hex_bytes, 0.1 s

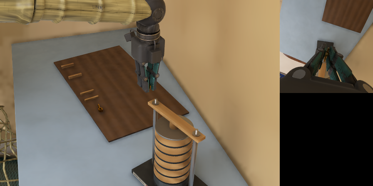R 19 626 927, -1 100 1, 88 1 47, 12. Base. Camera 942, 0 58 81, 100 0 0

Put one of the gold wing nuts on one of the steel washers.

7AE8047E97E88057FEFFF800800800
